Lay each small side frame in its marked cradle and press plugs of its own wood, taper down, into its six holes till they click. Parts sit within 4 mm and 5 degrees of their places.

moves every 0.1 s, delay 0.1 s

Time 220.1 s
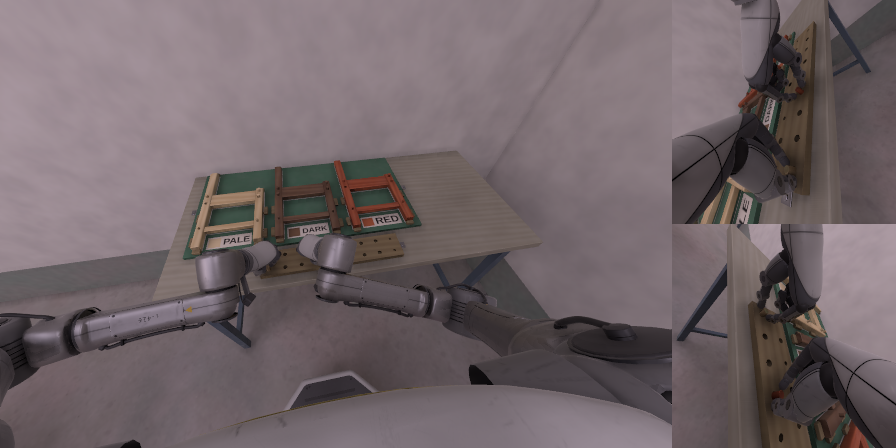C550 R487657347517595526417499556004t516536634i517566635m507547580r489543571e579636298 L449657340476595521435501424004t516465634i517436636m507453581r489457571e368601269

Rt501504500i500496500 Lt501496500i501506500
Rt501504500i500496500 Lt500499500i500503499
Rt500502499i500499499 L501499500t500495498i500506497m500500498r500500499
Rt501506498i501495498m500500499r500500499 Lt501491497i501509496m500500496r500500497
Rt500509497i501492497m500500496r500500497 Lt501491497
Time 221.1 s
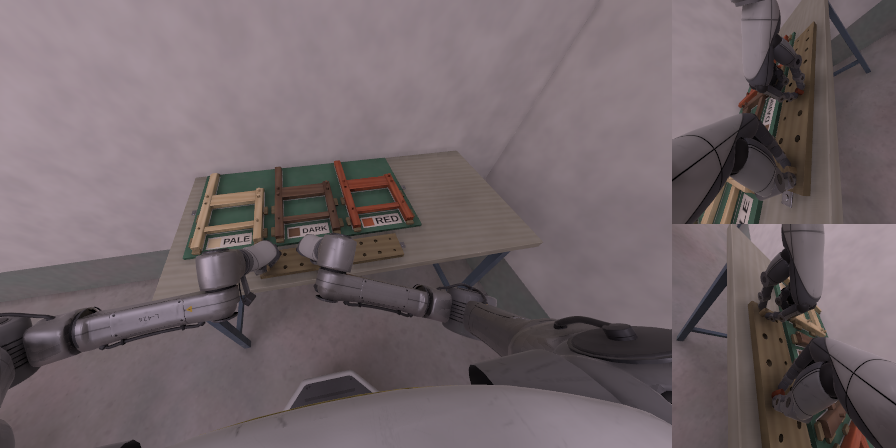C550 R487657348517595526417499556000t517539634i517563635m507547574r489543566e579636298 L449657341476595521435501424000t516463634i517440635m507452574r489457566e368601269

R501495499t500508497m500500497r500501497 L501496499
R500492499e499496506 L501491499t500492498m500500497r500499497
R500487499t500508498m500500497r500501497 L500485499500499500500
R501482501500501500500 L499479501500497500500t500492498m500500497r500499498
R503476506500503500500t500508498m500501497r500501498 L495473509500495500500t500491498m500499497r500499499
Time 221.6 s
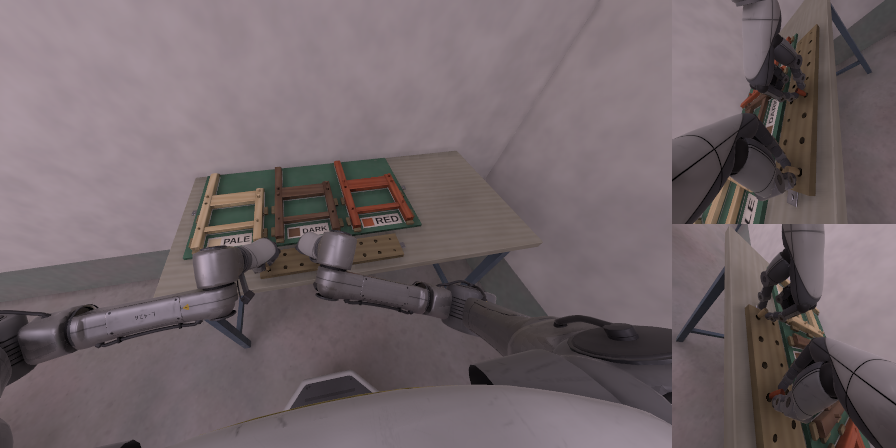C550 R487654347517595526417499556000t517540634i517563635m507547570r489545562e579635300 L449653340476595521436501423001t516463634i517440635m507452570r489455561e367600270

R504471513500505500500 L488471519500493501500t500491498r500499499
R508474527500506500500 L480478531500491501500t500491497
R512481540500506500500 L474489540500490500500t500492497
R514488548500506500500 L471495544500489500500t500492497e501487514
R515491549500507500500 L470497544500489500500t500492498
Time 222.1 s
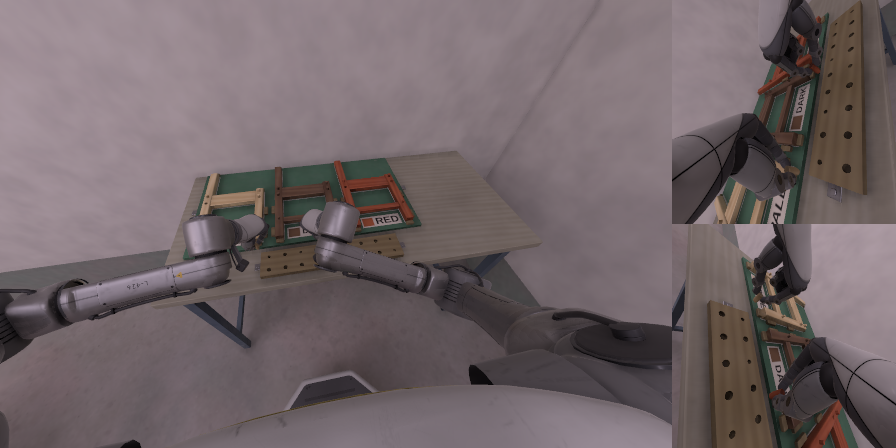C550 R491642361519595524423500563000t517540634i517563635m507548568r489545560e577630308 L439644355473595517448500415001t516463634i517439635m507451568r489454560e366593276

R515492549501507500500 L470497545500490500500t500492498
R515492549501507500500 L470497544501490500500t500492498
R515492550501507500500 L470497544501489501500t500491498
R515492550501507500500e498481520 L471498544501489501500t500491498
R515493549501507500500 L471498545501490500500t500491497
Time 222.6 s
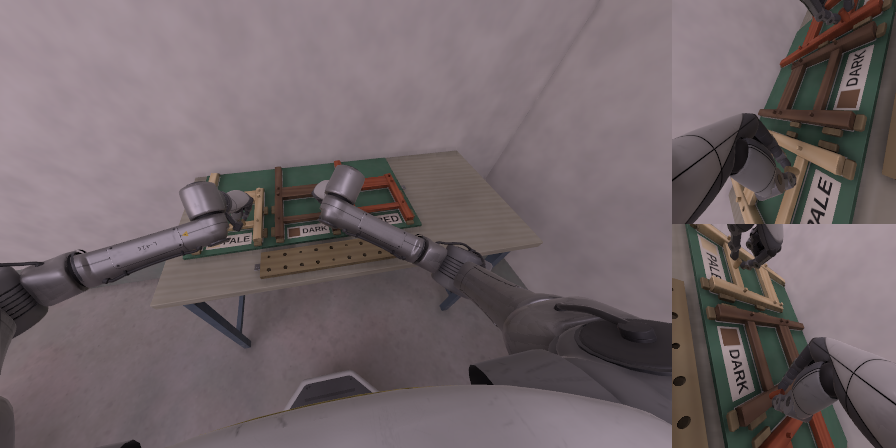C550 R499638389523595521432500574000t517540634i517563635m507548568r489545560e576620319 L421643380470595510467499406001t516462634i517439635m507451568r489454560e370588285

R515493549501507500500 L471498544501490500500t500492497
R515493549501507500500 L470497544501489501500t500492497e518495524
R515492549501507500500 L470498544501490501500t500492498e520494526
R515492549501506501500 L470497544501490501500t500492498
R515493549501506500500 L470498543501490501500t500492498
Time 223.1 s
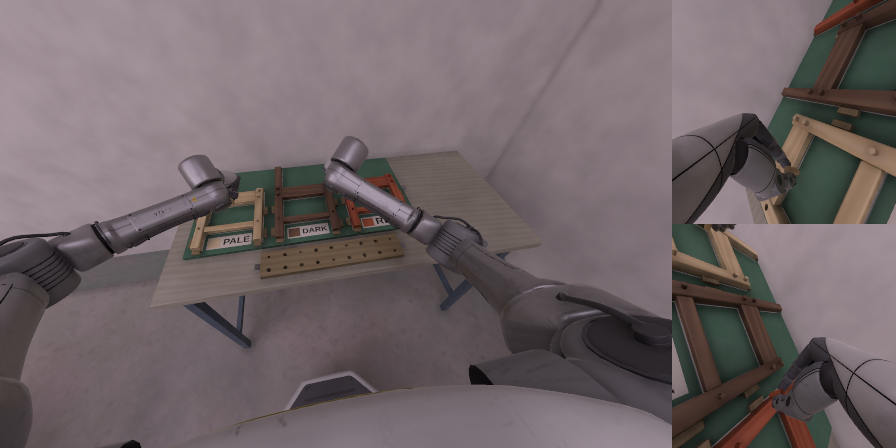C550 R506635413526595518441501581000t517540634i517563635m507548568r489545560e572612327 L407642401469595505483499401001t516463634i517439635m507451568r489454560e377585294

R514493546502506500500 L473497541501490501500t500491498
R512494541502506500500 L475498537501491501500t500491498
R510497532501505500500 L481500529502493501500t500491497
R507500522501503500500 L487503520502496501500t500492497
R504503512 L493505510501498501500t500492497
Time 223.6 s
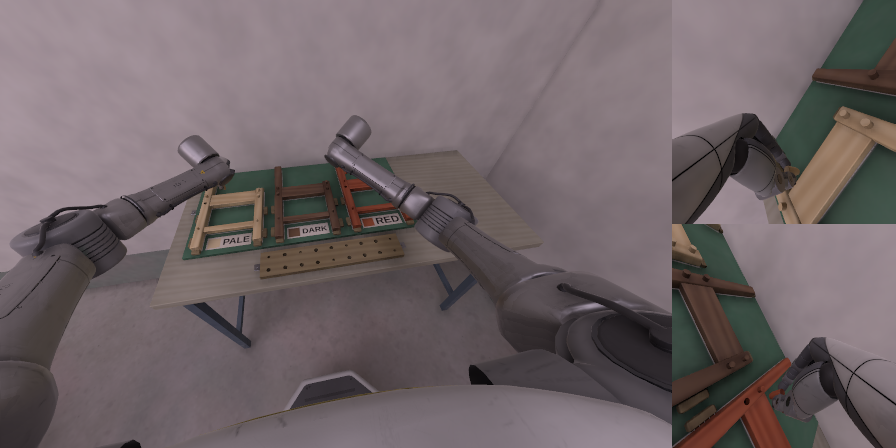C550 R512633434527595515450501586000t517540634i517563635m507548568r489545560e565601335 L394642420469595500499500400001t516462634i517439635m507451568r489454560e391583307

R502505504t500508497r500501500 L497505503t500492498
Rt500508497 L500503499t500492498
R501501499t500508497i501493498 Lt500492498
Rt500508498 Lt500491498
Rt500508498 Lt500491498
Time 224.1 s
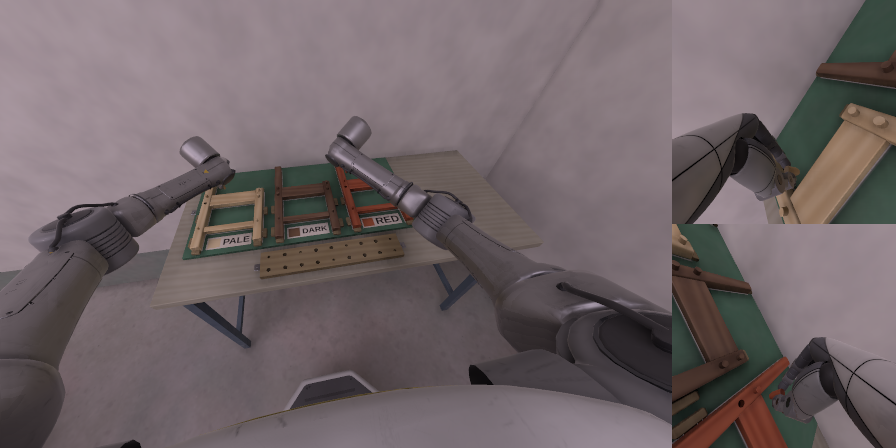C550 R513635436527595516450500587000t517540634i517563635m507548568r489546560e563600336 L392644422468595500500500400001t516463634i517439635m507451568r489454560e395583310

Rt500508498 Lt500491497
Rt500508498 L501499499t500491497
R501503496501500500500t500508498 L496500494t499492497
R500511494502500501500t500508498 L487502485t499492498
R500519491503500502500t500508497 L476505476501500500500t499492498e476503483
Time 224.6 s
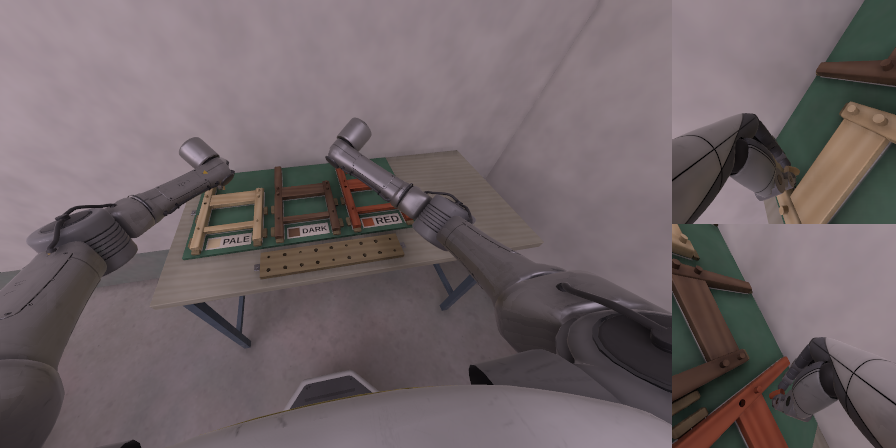C550 R513637435527595517450499587000t517540634i517563635m507548568r489546560e564602335 L390644420468595500500500400001t516462634i517439635m507451568r489454560e392584307

R499523490504500503500t500507497 L469507470t499491498
R499523490504500502500t500507497 L469506470t499491497
R500519492503500502500t500507498 L476504476t499491497
R500513495502500501500t500508498 L486504486t499491497
R501510498501500501500t500508498 L495506494t499492497
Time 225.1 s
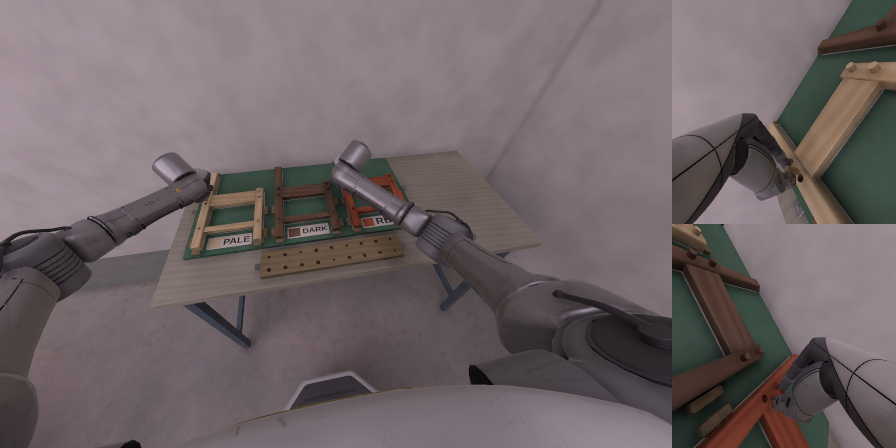C550 R512647432524595522450492586000t517540634i517563635m507548568r489546560e566609330 L378648409468595501500501400001t516462634i517439635m507451568r489454560e380585297

R501508500t500508498 L500506499t499492498
R502506500t500508498 L500505500t499491498
R502503500t500508498 L499503499t499491498
R501501499t500508497 L500501498t499491497
R501501498t500508497 L502500498t499491497
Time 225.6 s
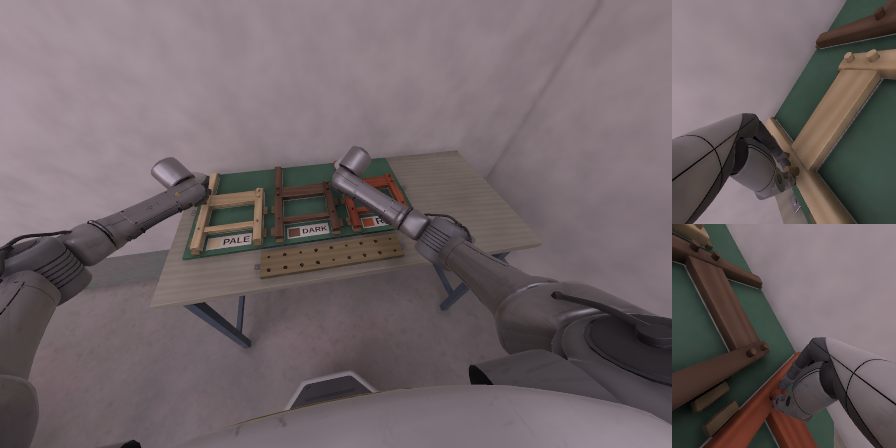C550 R512651433523595523450492586000t517540634i517563635m507548568r489546560e566611329 L376651408468595501500501400001t516462634i517439635m507451568r489454560e379587296

Rt500508497 L502500499t499491497
R501500499t500507498 Lt499492497
Rt500507498 Lt499492497
Rt500507498 Lt499492498
R501500499t500511496i502490496 Lt500488496i502511496
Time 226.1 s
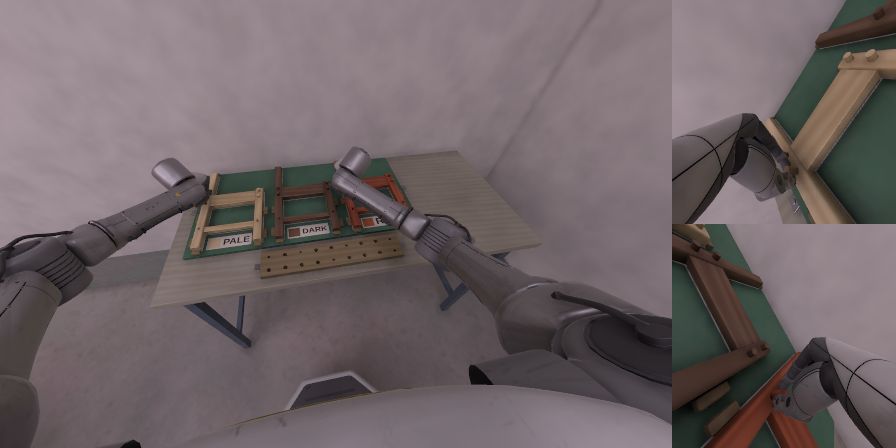C550 R512651432523595523450491586000t517540634i517563635m507548568r489546560e566611329 L376651408468595501500501400001t516462634i517439635m507451568r489454560e379587296

R501501499t500512496i502488496 L501500499t499487496i502513496
R501502499500501500500t500512496 L501501499500499500500t499486496
R501502499500503500500t500512496 L501501499500497500500t499487496
R501502499500507500500t500512496 L501502499500492500500t499487496
R501502500500513500500t500512496 L500502499500486500500t499487496
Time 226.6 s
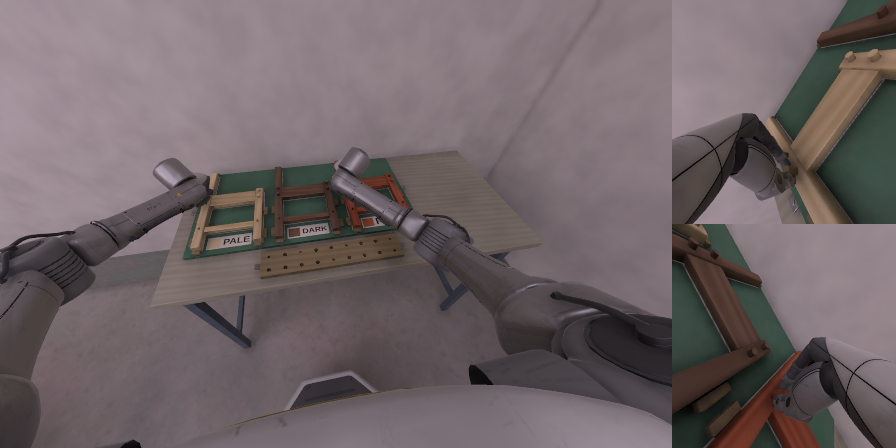C550 R512651433524595522454491588000t517540634i517563635m507548568r489546560e564611329 L376651409469595499505501400000t517462634i517439636m507451567r489454560e381588297

R500502500500518500500t500512496 L500501499500482500500t499487496
R499501500500520500500t500512496 L500501500500481500500t499488496
R500501499500516500500t500512496 L500501499500484501500t499488496
R500500499501509499500t500512496 L501500499500491501500t499487496
R501500499t500512496 Lt499487496
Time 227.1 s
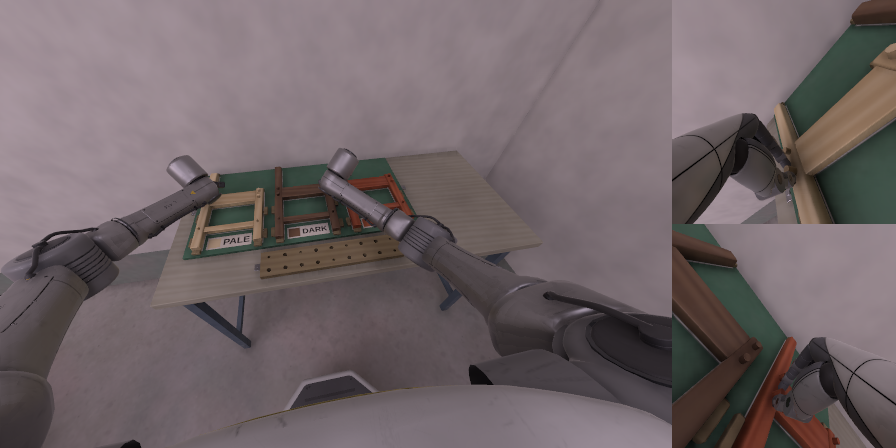C550 R512652433529595515478491597000t517540634i517563635m507548568r489546560e556611329 L376652408470595492530501405000t517461634i517439636m507451567r489454560e386590301

R501500499500501500500t500512496 Lt499487496
Rt500512496 Lt499487496
Rt500512496 Lt499487496
Rt500508498i501492498 Lt499492497i501509497
Rt500502500i500498500 Lt500498499i501502499
R501499499t500499500i500501500 Lt500501500i500499500
L501499499
Rt500499499i500501499 Lt500501500i500499500
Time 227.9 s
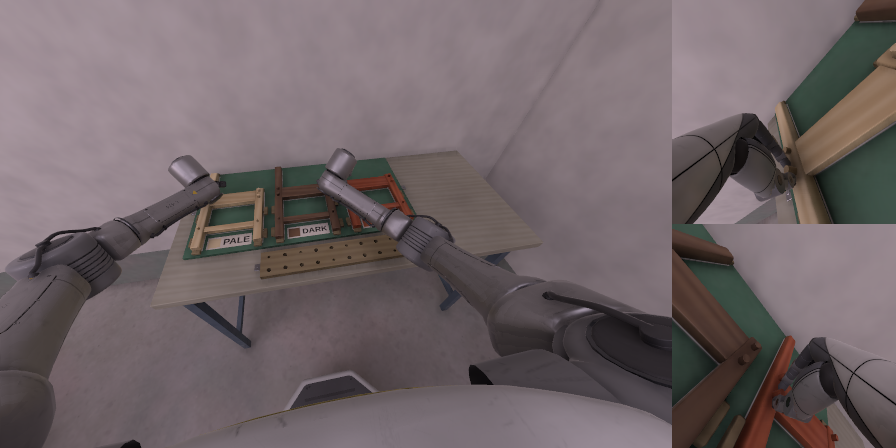C550 R512652432529595514480491598002t517538634i517564635m507548568r489546560e555611329 L376652408469595491531501405002t516463634i517438636m507451567r489454560e387590301

Lt500501500i500499500
Rt499497500i499504500 Lt499503500i499496500
R501499499 Lt499505500i499493500m500501505r500501504
R501498499t500496500m500500502r500499502 L501497498i499495499r500503507
R501497499499500501500m500499505r500498505 L500496498500500499500t500502500m500501508r500503507
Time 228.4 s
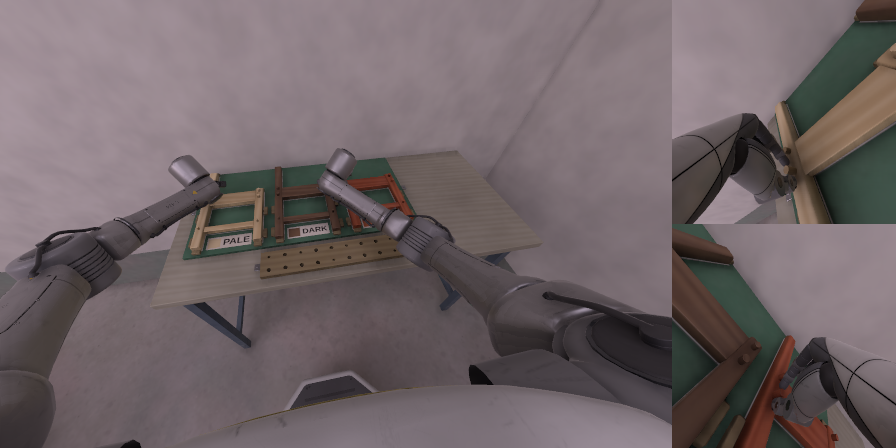C550 R512652432529595514480491598006t516536634i516568635m507548568r489546560e555611329 L376652408469595491531501405009t516467634i517432636m507452570r489455563e387590301

R502493499498499503500m500499505r500498505e503494505 L500493498501501497500i500499500m500500505r500501506
R503488500496498507500r500499506 L499488499502501492500t500499500m499499504r500500504
R504485499495498511500m499500502r500499505 L499485497503502488500m499500502e488491494
R504487496494497513500t500499500m499500502r500499504 L499486493504502486500m500500502e484492490
R505491492493497513500m500500502r500500503 L500491489504502486500m500500502r500500501
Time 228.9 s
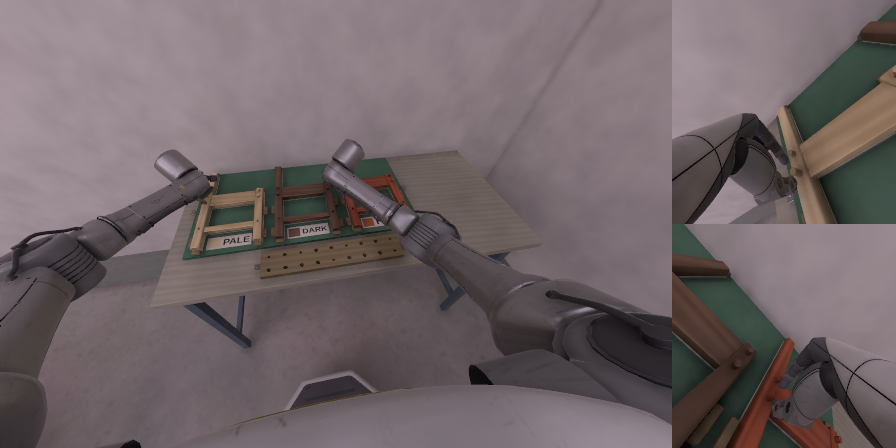C550 R513647432516598508478495597008t516533634i516569635m507547574r489543570e560610330 L376647407484599496529500404010t516468634i517430636m507453578r489457571e380587297

R505495490493497513500t500499501m500500502 L502496488504502486500m500500502
R504498491494498512500m500500502r500500501 L503499489503502488500m500500502
R504502494m500500502 L501502492
R502504497m500500502 L501503497m500500501
Rm500500502
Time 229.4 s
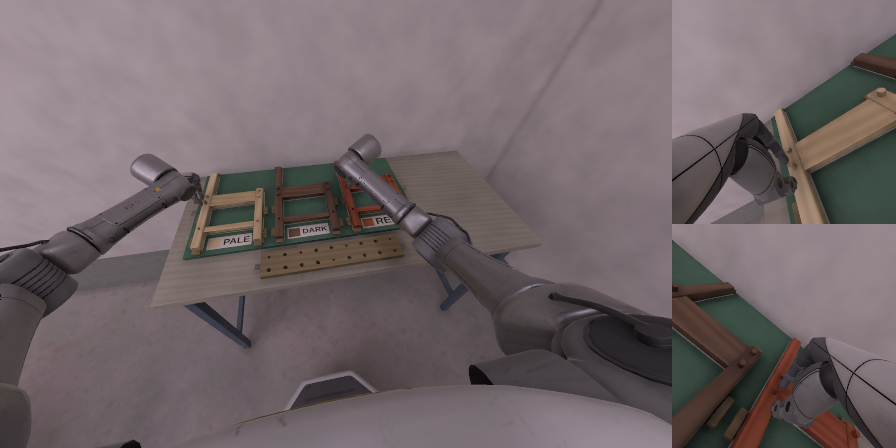C550 R514647428500600501475500597009t515532634i516569635m507546576r489543571e564611329 L377647404500600500527500404010t516468634i517430636m507453580r489457571e375588291

Rm500500502 L501501499500500500500
Rm500500502
R501499499500499501500m500500502
Rm500501502
R501499499500500500500 L501498499
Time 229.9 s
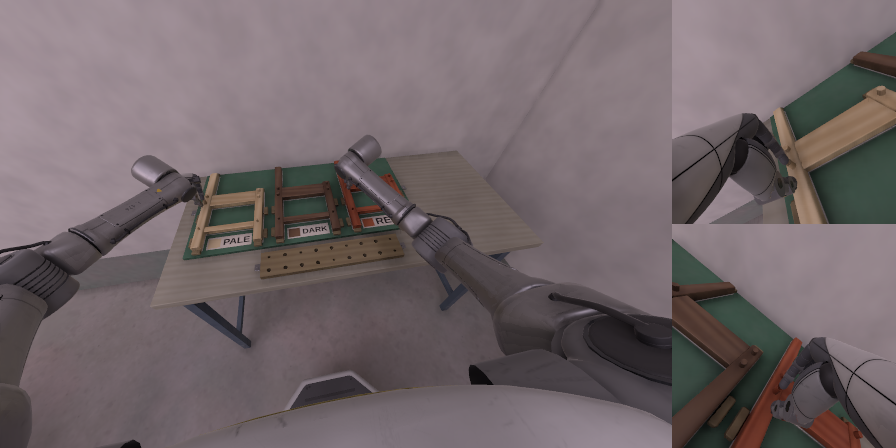C550 R514648428500600500475500597009t515532635i516569635m507546579r489543571e564612328 L377648404500600500527500404010t516468634i517430636m507453580r489457571e375589291

hold
hold
R501499499
hold
L501498499
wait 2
R501502499 L501501498
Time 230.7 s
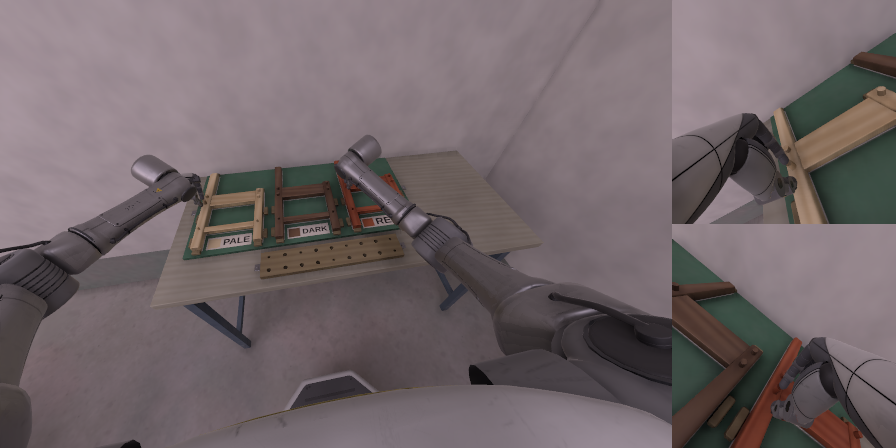C550 R514648428500600500475500597010t515532635i516569635m507547580r489543571e564612328 L377648404500600500527500404010t516468634i517430636m507453580r489457571e375588291

R502505499 L501504498
R502506498 L500506498
R503508498i500501501 L500507498
R503511499 L500510498
R503513499 L500512499i499500500
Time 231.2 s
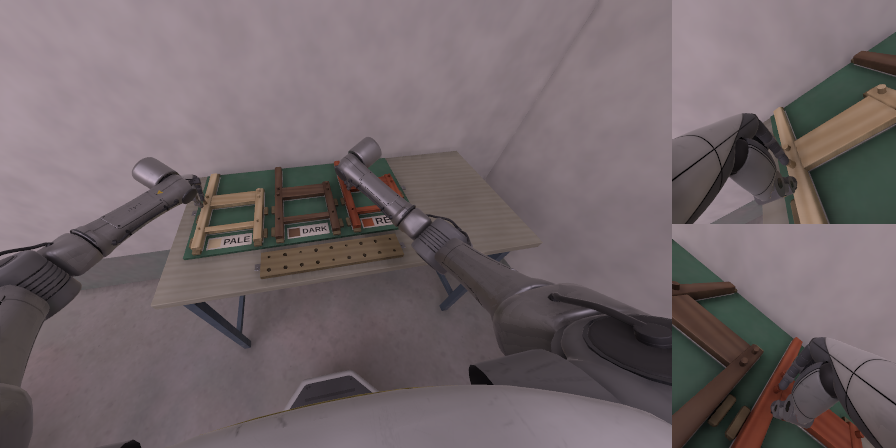C550 R513649429499600502475498597009t515532635i517567635m507547580r489543571e564612329 L377649405499600501527501404009t516468634i517432635m507453580r489457571e375590292

R503515499i499503501 L500514499
R504517499i499503501 L500515498i499499500
Ri499505501 L500513498i499499501
Li499498501
R503513499i498507502
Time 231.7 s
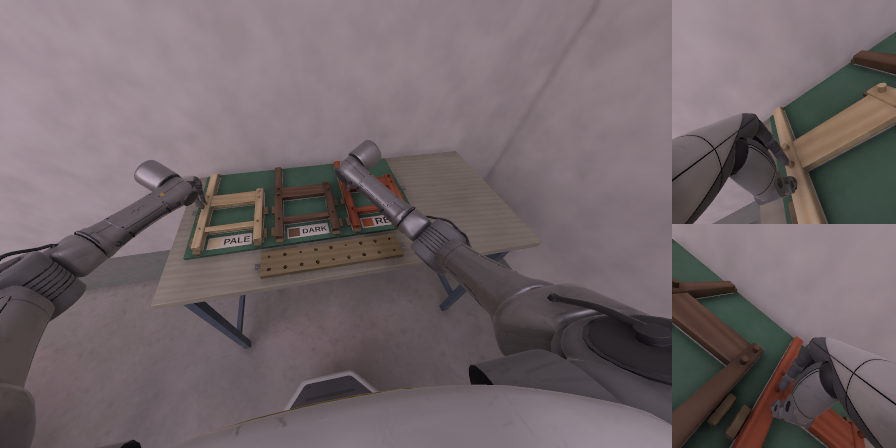C550 R513650430499600502474497597008t515532635i517566634m507547580r489543571e563613329 L376650406500600502526502404009t516468634i517432635m507453580r489457571e376591293

Ri498507502 Li499498501
Ri498508502
R503512499i498510502 L499512497t500502500i499496501
R501504499t499496500i498514502 L501505497t499505500i499491501
R500492499t499493500i498519502 L502497498t499508500i499486501
